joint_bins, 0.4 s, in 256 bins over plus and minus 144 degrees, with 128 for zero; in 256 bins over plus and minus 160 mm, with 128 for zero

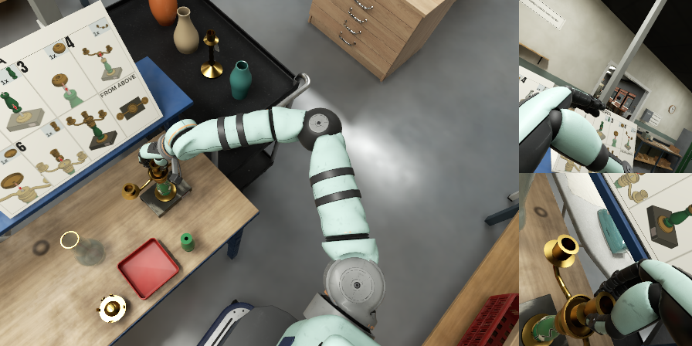R joints 89 67 -94 92 93 -46 44, 574 -235 1083, 0 -1 -100, 94 34 -1, 18, tips 14 24 104, 20 55 105, 4 54 105. L joints 34 68 8 111 132 -47 65, 432 228 1434, -3 -100 -6, -96 4 -27, 81, tips 13 10 103, 18 -89 104, 3 -89 105. Torso joints 356. Base. Camera 188 -22 1952, 17 -39 -91, -80 -59 11

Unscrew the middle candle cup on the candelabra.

117 121 146 108 166 106 66 9 128 128 128 128 128 128 128 128 128 128 128 128 128 128 128 128 255 128 128 128 128 128 128 128 128 128 128 128 128 128
